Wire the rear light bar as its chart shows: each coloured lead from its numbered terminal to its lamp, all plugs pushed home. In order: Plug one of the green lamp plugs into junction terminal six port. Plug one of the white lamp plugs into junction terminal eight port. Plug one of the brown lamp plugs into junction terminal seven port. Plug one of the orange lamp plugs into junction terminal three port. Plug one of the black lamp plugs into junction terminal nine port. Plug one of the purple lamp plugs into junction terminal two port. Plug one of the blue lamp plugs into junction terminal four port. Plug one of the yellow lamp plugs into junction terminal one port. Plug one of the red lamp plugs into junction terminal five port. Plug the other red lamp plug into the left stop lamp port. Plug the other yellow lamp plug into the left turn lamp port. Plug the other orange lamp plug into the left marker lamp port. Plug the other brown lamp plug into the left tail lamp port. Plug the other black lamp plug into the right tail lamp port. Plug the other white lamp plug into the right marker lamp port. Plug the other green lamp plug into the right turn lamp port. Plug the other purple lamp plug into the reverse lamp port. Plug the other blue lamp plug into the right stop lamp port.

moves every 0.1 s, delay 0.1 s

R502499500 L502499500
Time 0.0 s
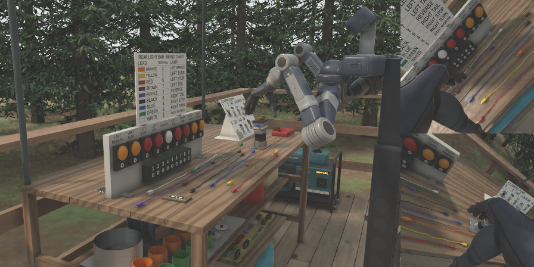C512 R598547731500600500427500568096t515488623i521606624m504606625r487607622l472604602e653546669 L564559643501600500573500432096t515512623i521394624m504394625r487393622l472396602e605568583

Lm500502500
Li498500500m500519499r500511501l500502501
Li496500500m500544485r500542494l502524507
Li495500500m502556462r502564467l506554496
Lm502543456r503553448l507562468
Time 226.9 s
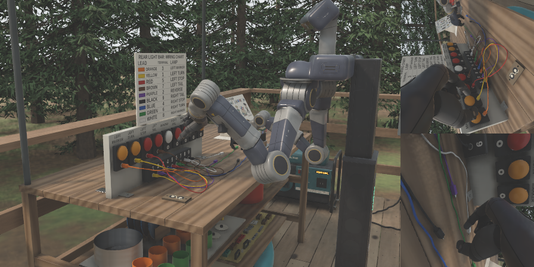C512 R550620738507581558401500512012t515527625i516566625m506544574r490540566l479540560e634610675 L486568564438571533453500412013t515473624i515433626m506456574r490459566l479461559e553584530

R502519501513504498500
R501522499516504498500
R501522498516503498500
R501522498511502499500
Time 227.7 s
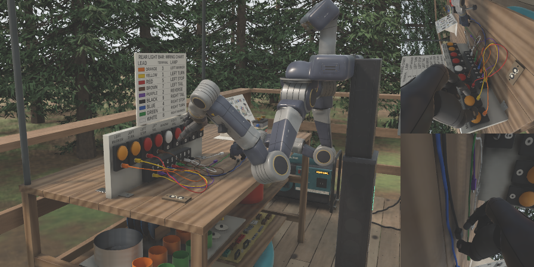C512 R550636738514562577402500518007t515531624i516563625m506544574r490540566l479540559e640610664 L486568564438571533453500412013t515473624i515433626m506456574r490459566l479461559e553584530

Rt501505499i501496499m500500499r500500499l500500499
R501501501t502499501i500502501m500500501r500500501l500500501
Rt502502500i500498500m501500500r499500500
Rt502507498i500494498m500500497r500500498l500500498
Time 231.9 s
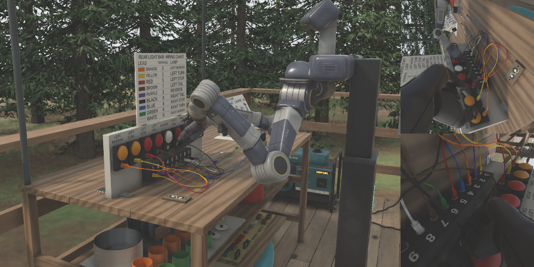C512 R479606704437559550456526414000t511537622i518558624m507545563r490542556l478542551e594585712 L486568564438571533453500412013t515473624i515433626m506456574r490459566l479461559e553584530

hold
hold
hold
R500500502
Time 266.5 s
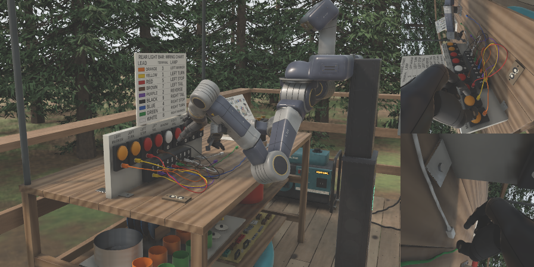C512 R529631776557562553432500573012t515528625i515567625m506543574r490540566l479539559e592586709 L486568564438571533453500412013t515473624i515433626m506456574r490459566l479461559e553584530

R501513500t500509498i501492498m500501498r500500498l500501498
R501507500t500502500i500499500m500501501r500500501l500501500
Rt500505499i500495499m500500499r500500499l500500499
Rt501508498i501492498m500500497r500500497l500500498
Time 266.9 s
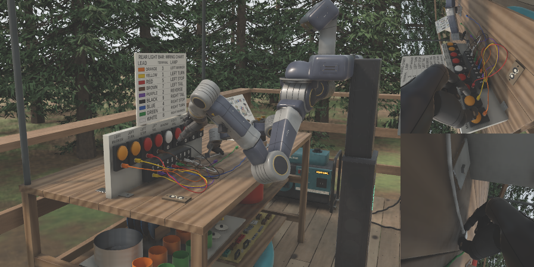C512 R529636776558561554432500574004t515533624i516562625m506544573r490540566l479539559e591586708 L486568564437571533453500412013t515473624i515433626m506456574r490459566l479461559e553584530

Rt501505499i501494499m500500497r500500497l501500497
R502500500t500502500i500497500m500500497r500500497
Rt500503499m500500497r500500497l501501498
Rt500505499i500496499l500500498
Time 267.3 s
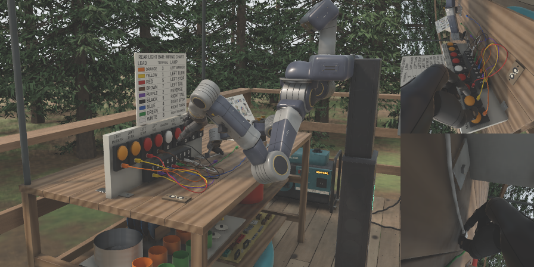C512 R529636776558561554432500573002t515535624i516560625m506543570r490540562l479539556e591586708 L486568564438571533453500412013t515473624i515433626m506456574r490459566l479461559e553584530

Ri501495499m500500497r500500497l500500498
Rm500500497r500501498l500500498
Rt501506498i501494498r500501498l500501498
R502498500t501509497i501491497m500501498
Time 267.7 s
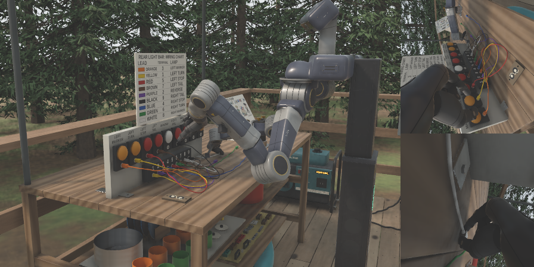C512 R529636776558561554432500573001t515535624i516559625m506544566r490541559l479540553e591586708 L486568564438571533453500412013t515473624i515433626m506456574r490459566l479461559e553584530

R502489500t502515495i503485495r500501499l500501499
R501479501500498500500t502519493i503482493m500501498r500501499l500501499
R501475500500490499500r500501498
R503476498500481497500l500501499
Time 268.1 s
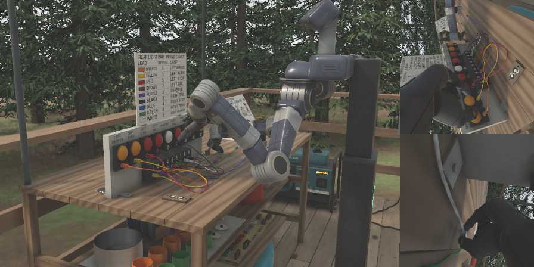C512 R529630776557561555430500571001t515536623i516558625m506545564r490542558l478541552e596588709 L486568564438571533453500412013t515473624i515433626m506456574r490459566l479461559e553584530

R504477496501476496500t503520492i504481492m500500499r499501499
R505478494501475496500t503522491i504478490e536516503
R504480490501474496500t503525490i504476489
R504482487501474495500i502475488r500501499
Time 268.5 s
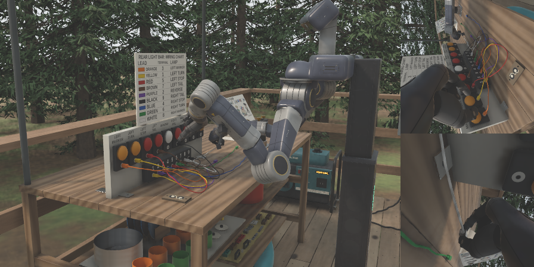C512 R529620773533558575407505537000t514537623i519558625m506545563r490542556l478542551e612596710 L486567564438571533453500412013t515473624i515433626m506456574r490459566l479461559e553584530

R504483485500475495500t504525490
R505484484500475496500t505525489
R505485484501474496500
R505486484501474496500
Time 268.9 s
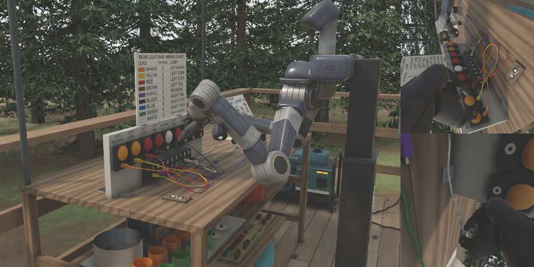C512 R530613767510556582401511505000t514537624i516558625m506545563r490543556l478542551e624601707 L486568564438571533453500412013t515473624i515433626m506456574r490459566l479461559e553584530

R504487483500474496500
R503487483500474496500e519495511
R501488484500474495500e516490518
R498489485500474495500e512487522
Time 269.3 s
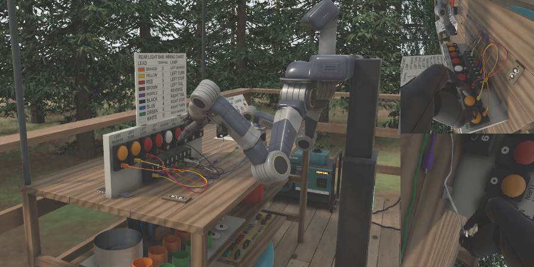C512 R529607760480555581407517466000t514537624i516558625m506545563r490543556l478542551e633599710 L486568564438571533453500412013t515473624i515433626m506456574r490459566l479461559e553584530

R492491489500475495500e506482526
R487495494500475495500
R484499500500474495500
R482502505500474496500
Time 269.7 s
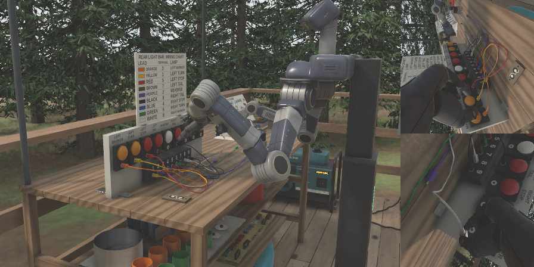C512 R524604755455557569428523434000t514537624i516558625m506545563r490543556l478542551e633591722 L486567564437571533453500412013t515473624i515433626m506456574r490459566l479461559e553584530

R481503508500476496500
R481503508500479497500
R483501506500487498500
R486500505
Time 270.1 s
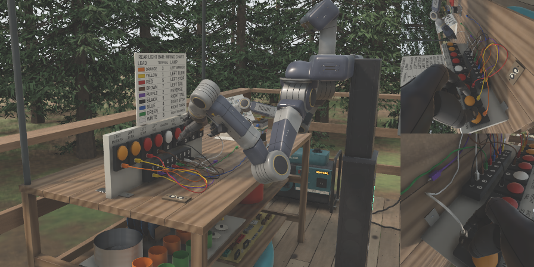C512 R515606757438559551455526415000t514537624i516558625m506545563r490543556l478542551e625581730 L486567564437571533453500412013t515473624i515433626m506456574r490459566l479461559e553584530

R492500503t506525489
hold
hold
R502499500
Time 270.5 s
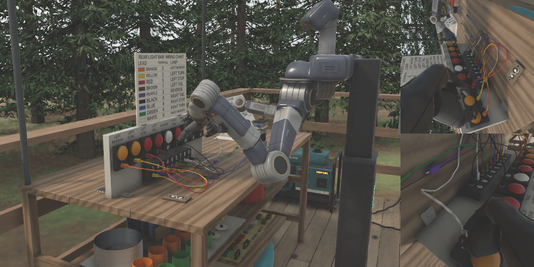C512 R511606758438560551456527414000t517537624i516558625m506545563r490543556l478542551e623580730 L486567564437571533453500412013t515473624i515433626m506456574r490459566l479461559e553584530

hold
R501499500
R499498500499500501500
R498498501
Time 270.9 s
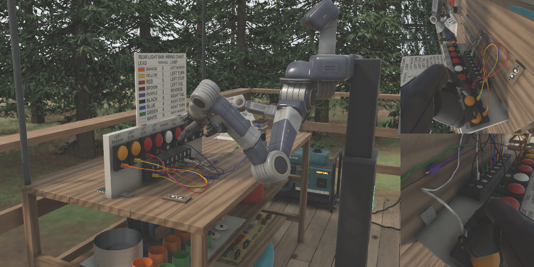C512 R511606759437560550456526414000t517537624i516558625m506545563r490543556l478542551e623580730 L486567564437571533453500412013t515473624i515433626m506456574r490459566l479461559e553584530

R497499502
R496499502t502525489
R496499502
R497499502
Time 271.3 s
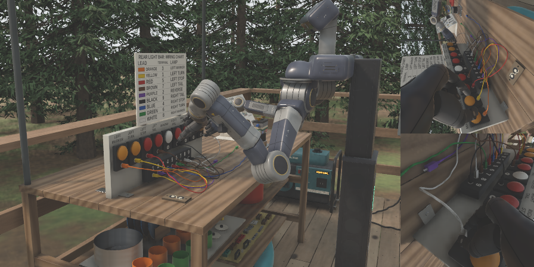C512 R509606760437559550456526414000t517537624i516558625m506545563r490543556l478542551e621579731 L486567564437571533453500412013t515473624i515433626m506456574r490459566l479461559e553584530

R499498501
R500497500
R501498501
R502500502
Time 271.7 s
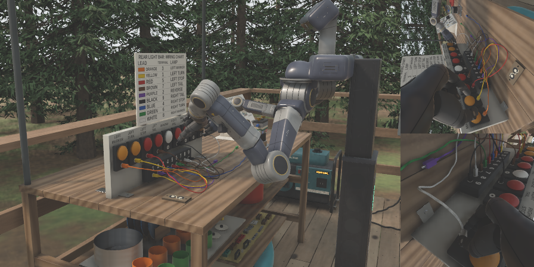C512 R508605760437559550456526414000t517537624i516558625m506545563r490543556l478542551e620579731 L486567564437571533453500412013t515473624i515433626m506456574r490459566l479461559e553584530

R502502502
R502502501
R501502499
R500501498
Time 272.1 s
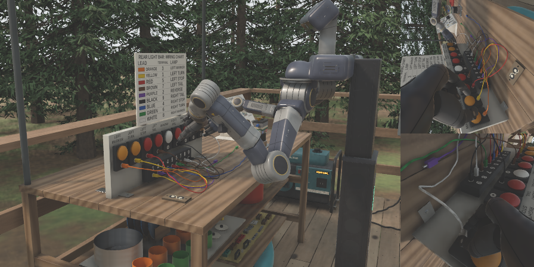C512 R509606761437559550456526414000t517537624i516558625m506545563r490543556l478542551e620579731 L486567564437571533453500412013t515473624i515433626m506456574r490459566l479461559e553584530

R500500497
R500499497
R500498498
R501496499
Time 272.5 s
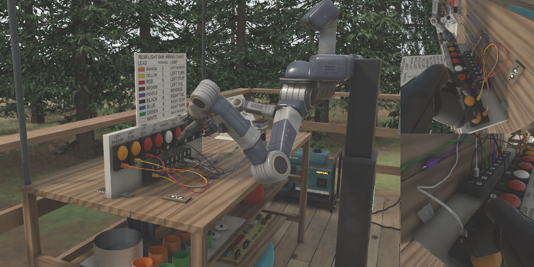C512 R508606759437559550456526414000t517537624i516558625m506545563r490543556l478542551e620579731 L486567564437571533453500412013t515473624i515433626m506456574r490459566l479461559e553584530

R502496501
hold
R501500502
R501501501
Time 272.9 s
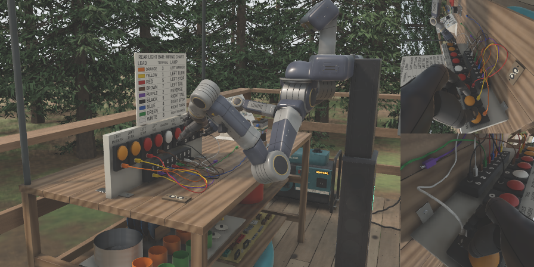C512 R508605760437559550456526414000t517537624i516558625m506545563r490543556l478542551e620579731 L486567564437571533453500412013t515473624i515433626m506456574r490459566l479461559e553584530

Rt501525489
R501500500
hold
hold
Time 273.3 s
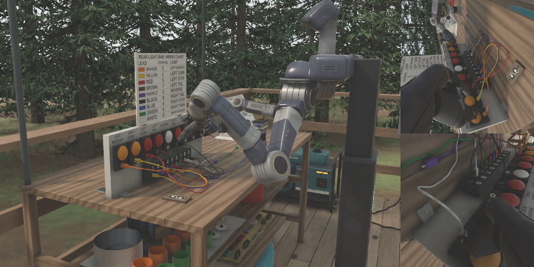C512 R508606760437560550456526414000t516537624i516558625m506545563r490543556l478542551e620579731 L486567564437571533453500412013t515473624i515433626m506456574r490459566l479461559e553584530

Rt502526488i505473487
R500500501t503527488
R499499502i506472486
R498499503i505472486
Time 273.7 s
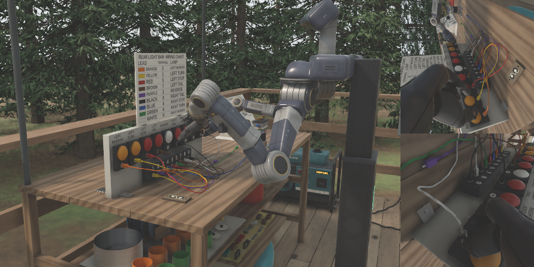C512 R508606761437560550456526414000t516537624i517558625m506545563r490543556l478542551e619579731 L486567564437571533453500412013t515473624i515433626m506456574r490459566l479461559e553584530

R497499502
R497499503
hold
hold
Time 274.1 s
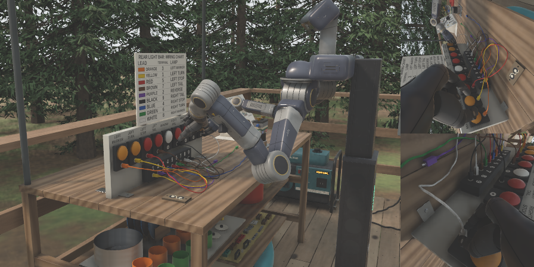C512 R508606761437560550456525414000t516537624i516558625m506545563r490543556l478542551e618578731 L486567564437571533453500412013t515473624i515433626m506456574r490459566l479461559e553584530

hold
R498499502
R497499502
R496499502
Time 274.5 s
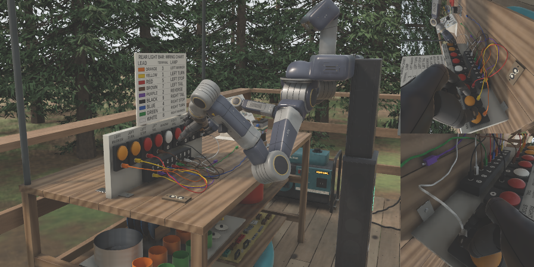C512 R507605761437560550456526414000t516537624i516558625m506545563r490543556l478542551e618578731 L486567564437571533453500412013t515473624i515433626m506456574r490459566l479461559e553584530

R495499503
R495499504
R495499505
R494500506
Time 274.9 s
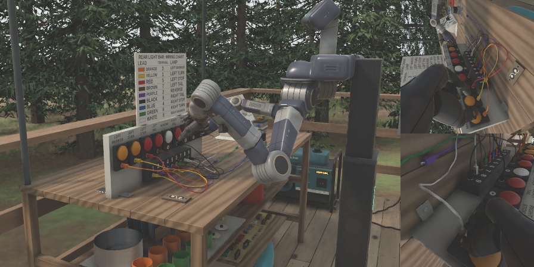C512 R507605761437560550456525414000t518537624i516558625m506545563r490543556l478542551e617577731 L487567564437571533453500412013t515473624i515433626m506456574r490459566l479461559e553584530

R493500506t500527488
R494500506
hold
hold
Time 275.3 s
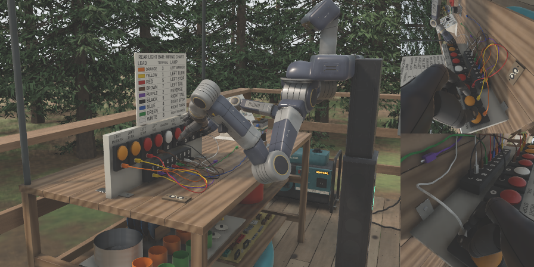C512 R506605762437560549456525414000t517537624i516558625m506545563r490543556l478542551e616577731 L486567564437571533453500412013t515473624i515433626m506456574r490459566l479461559e553584530

R499499502t499521492i504479491
R502499500t499507498i501492498
R502499500t500499500i500501500
R502499500t501498500i500502500
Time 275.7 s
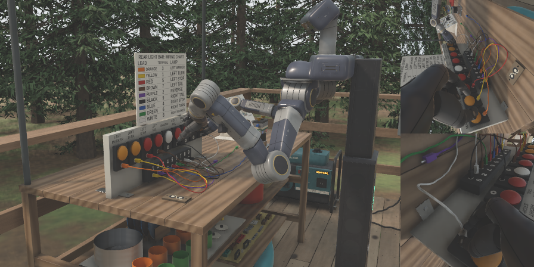C512 R506605762437560550456526414002t517535624i516560625m506545563r490543556l478542551e617578731 L486568564438571533453500412013t515473624i515433626m506456574r490459566l479461559e553584530

Rt501497500i500503500
Rt500496500i500504500
Rt499494500i500506500m500499505r500498504l501498503
Rt498495500i499504500m500499504r500499503l500499503
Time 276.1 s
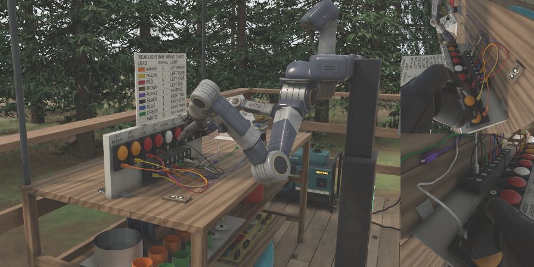C512 R506605762437559550456526414008t517531624i516564625m506545564r490543556l478542552e617578731 L486567564437571533453500412013t515473624i515433626m506456574r490459566l479461559e553584530

Rm500499508r500498507l500499504
R503498498500501500500m500500504r500500504l500499502
R506496496m500501504r500500504l501498504e506499502
R511492494m500500502r500500502
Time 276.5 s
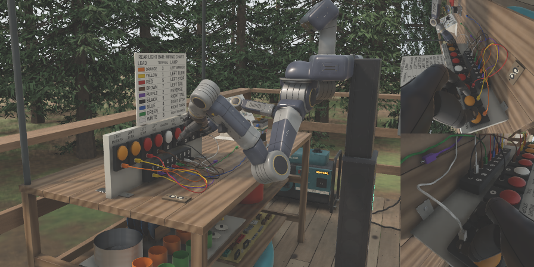C512 R507605761438560551455526414012t516528624i515566625m506544570r490541563l478540556e619578731 L486567564438571533453500412013t515473624i515433626m506456574r490459566l479461559e553584530

R515487493500501500500m500500502r500500502l501499504
R520486490500505499500m500500502r500500502l500500502
R525487489500511499500m500500502r500500502
R534491500499517498500m500500502r500499501
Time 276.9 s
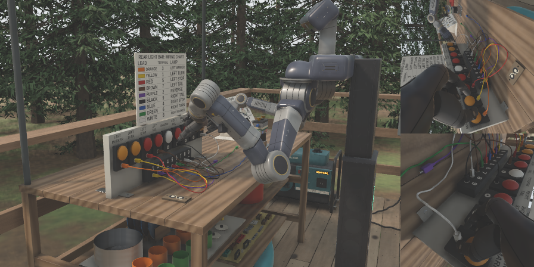C512 R518599757445560557446526420012t516528624i515566625m506543573r490541566l478539559e627580731 L486567564438571533453500412013t515473624i515433626m506456574r490459566l479461559e553584530

R542494514498521497500r500499501
R542498526497522497500
R537502533496523498500e518503498
R533503535495523499500
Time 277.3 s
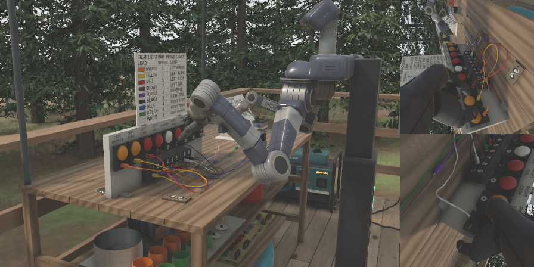C512 R534599768466564568425525438012t516528624i515566625m507543574r490540566l478539559e637583729 L486567564437571533453500412013t515473624i515433626m506456574r490459566l479461559e553584530

R531503534495523500500
R529504532495523502500
R527505531495523503500
R523507530495523503500
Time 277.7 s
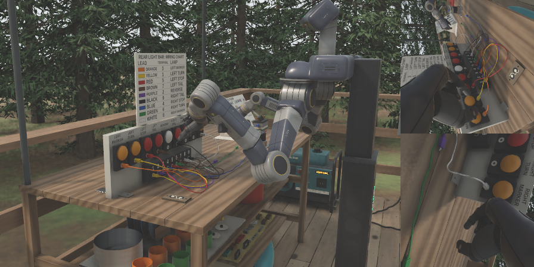C512 R549601784491570570406518470012t516528624i515566625m507543574r490540566l478539559e641586727 L486567564437571533453500412013t515473624i515433626m506456574r490459566l479461559e553584530

R519510530495523504500
R514513530495523505500
R510515530496523505500
R506517528497522506500
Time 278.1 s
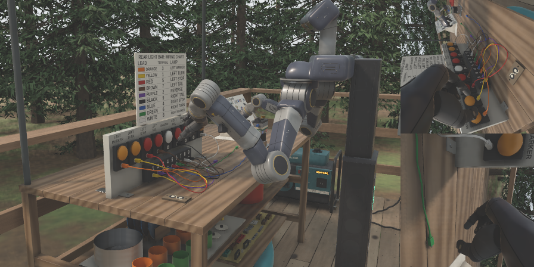C512 R554607795508575566401511499012t516528624i515566625m507543574r490540566l478539559e638587725 L486567564437571533453500412013t515473624i515433626m506456574r490459566l479461559e553584530

R503519526497522506500
R501520525497522506500e484498502
R500519525498522506500
R500517522499520505500
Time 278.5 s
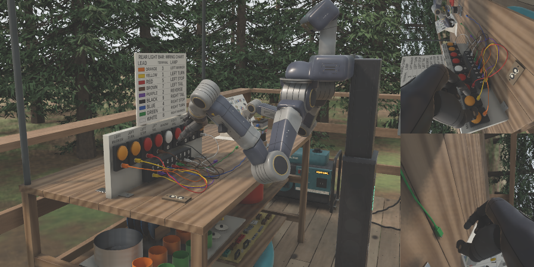C512 R556617808523580555407503535012t516528624i515566625m507543574r490540566l478539559e631587726 L486567564437571533453500412013t515473624i515433626m506456574r490459566l479461559e553584530

R500514518499517504500
R500507510500510503500
hold
hold
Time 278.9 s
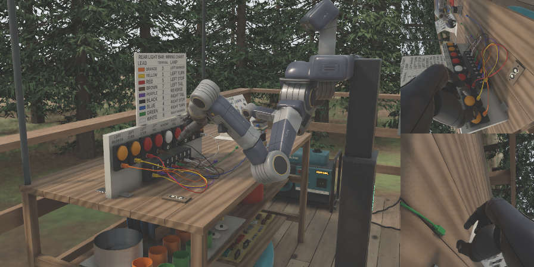C512 R556620812527581552412500547012t516528624i515566625m507543574r490540566l478539559e626586726 L486567564437571533453500412013t515473624i515433626m506456574r490459566l479461559e553584530

hold
R501509500506497497500
R500519499512495494500
R499522498514494493500
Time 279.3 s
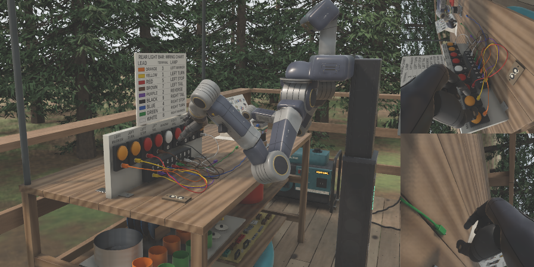C512 R556624812529575560410500544012t516528624i515566625m507543574r490540566l478539559e627588724 L486567564437571533453500412013t515473624i515433626m506456574r490459566l479461559e553584530

R498521497514494493500
R499522497511495495500
R500522498507497497500t499503500i500497500
R501517500t500503500i501498500
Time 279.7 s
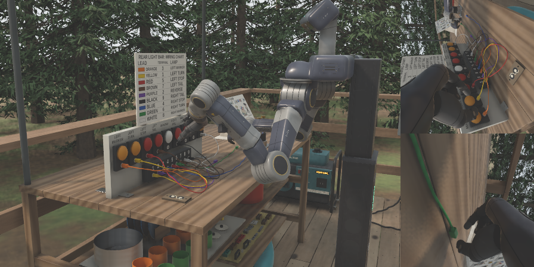C512 R555634811530562573407501537010t515529624i515565625m507543574r490540566l478539559e627593719 L486567564437571533453500412013t515473624i515433626m506456574r490459566l479461559e553584530

R501513500t500507498i501493498m500500498r500500498l501501498
R501507500t500501500i500499500m500500501r500500499l501500500
Rt500504499i500496499m500500499
Rt501507498i501493498m500500497r500500497l500500498
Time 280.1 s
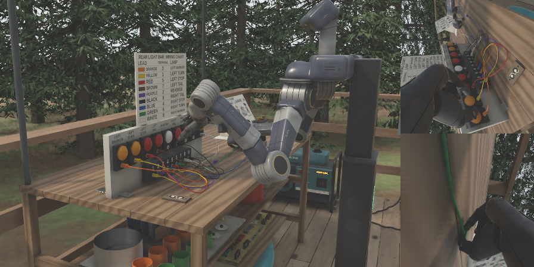C512 R555636812530561573407501537004t515533623i516561624m507543573r490540565l479539559e626593719 L486567564437571533453500412013t515473624i515433626m506456574r490459566l479461559e553584530

Rt501505499i501496499
Rt500502500i500498500m500500497l501500497
Rt500501500m500500497r500500497l501501498
Rt500503499i500498499m500500497l501501498
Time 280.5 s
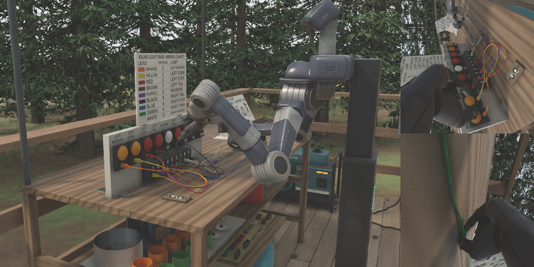C512 R555636812530562573407501537002t515534623i516560624m507544568r490540561l479540555e626593719 L486567564437571533453500412013t515473624i515433626m506456574r490459566l479461559e553584530

R501500500i500497499m500500497r500500497l500500498
Rt501505499i501495499m500500497r500501497l500500498
Rm500500497l500500498
R501498500t501508498i501493498r500501498l500501498
R501490500t501514495i502487495m500501498r500501499
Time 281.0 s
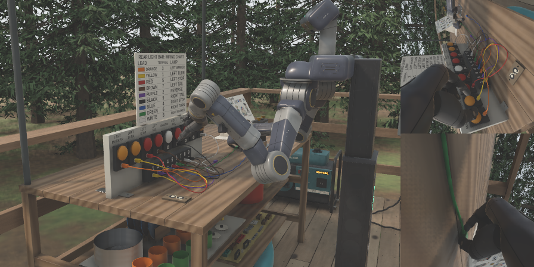C512 R555636811530562573407501537001t515535623i516559624m507544565r490541558l479540553e626593719 L486567564437571533453500412013t515473624i515433626m506456574r490459566l479461559e553584530

R501479500500499499500t501513496r500501499l500501499
R500465496500494495500t501509497i502491497r499501499l500501499e510491510
R499457489500489490500m500501499e514488514
R496462473501484488500t501510497i502490497r500501499
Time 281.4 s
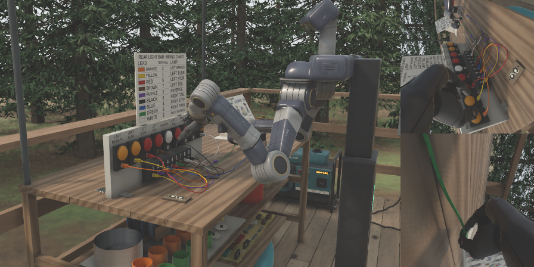C512 R555623810528559576405508529001t515536623i516559624m507545563r490542557l478541551e630590722 L486567564437571533453500412013t515473624i515433626m506456574r490459566l479461559e553584530

R493471459501480488500t501513496i501487496r500501499
R492479454502478490500t502516494i502484494
R493484456502476493500t502518493i503482492
R495487459501476496500t503521492i504479491
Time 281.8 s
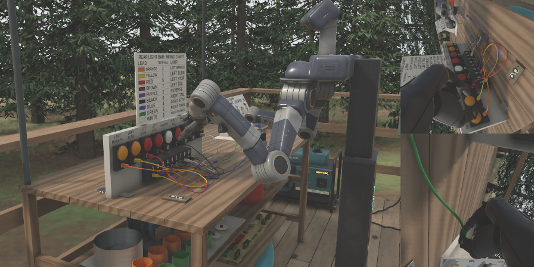C512 R551613794513554583402520502001t515536623i516559624m507545563r490543556l478542551e639592720 L486567564438571533453500412013t515473624i515433626m506456574r490459566l479461559e553584530

R496489464500476498500t503523490i504477489e525495501
R496490467498475500500
R495490470497475501500t503524490i502476489
R494491472497475501500i502476489
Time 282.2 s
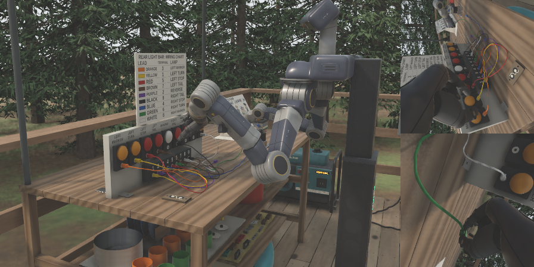C512 R547609778483555582408522467000t515537623i519558624m507545563r490543556l478542551e650588721 L486567564438571533453500412013t515473624i515433626m506456574r490459566l479461559e553584530

R492492472497476501500
R487493466497479500500t506524490
R481492459498481499500
R474493454500484498500t506521492i503479491
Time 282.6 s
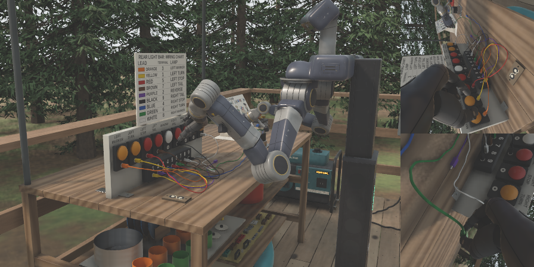C512 R540605761455558569427521435000t514537623i516558624m507545563r490543556l478542551e653583725 L486567564437571533453500412013t515473624i515433626m506456574r490459566l479461559e553584530

R469495452501486498500t506518493i503482492e478493512
R466497453500487498500t505510497i500489496m500500499r500501499e472492514
R463498458500487498500t505509497
R458501471501487498500i499490496
